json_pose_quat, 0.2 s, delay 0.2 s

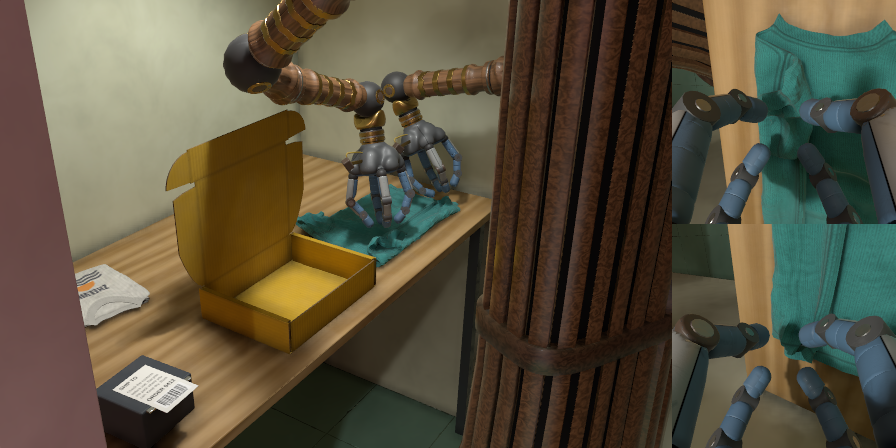R 612 -212 66, -45 -24 -86, 87 -34 -36, 46, tips 0 -32 179, 33 0 179, 0 33 179, -32 0 179. L 496 35 74, -34 2 -94, 31 95 -9, 48, tips 0 34 179, 34 0 179, 0 -34 179, -33 0 179. Base. Camera -875 864 829, 80 -41 -43, -46 -89 -1
{"right": {"position": [0.612, -0.212, 0.066], "rotation": [0.039, -0.775, -0.573, 0.262], "gripper": 0.046, "thumb": [0.000, -0.032, 0.179], "index": [0.033, 0.000, 0.179], "middle": [0.000, 0.033, 0.179], "ring": [-0.032, 0.000, 0.179]}, "left": {"position": [0.496, 0.035, 0.074], "rotation": [0.172, -0.162, -0.972, 0.016], "gripper": 0.048, "thumb": [0.000, 0.034, 0.179], "index": [0.034, 0.000, 0.179], "middle": [0.000, -0.034, 0.179], "ring": [-0.033, 0.000, 0.179]}, "base": [0.000, 0.000, 0.000]}

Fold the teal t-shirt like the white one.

{"right": {"position": [0.624, -0.205, 0.085], "rotation": [0.034, -0.784, -0.580, 0.218], "thumb": [0.000, -0.033, 0.179], "middle": [0.000, 0.032, 0.179], "ring": [-0.033, 0.000, 0.179]}, "left": {"position": [0.514, 0.032, 0.102], "rotation": [0.143, -0.159, -0.977, 0.013], "thumb": [0.000, 0.033, 0.178], "middle": [0.000, -0.034, 0.178], "ring": [-0.034, 0.000, 0.179]}}
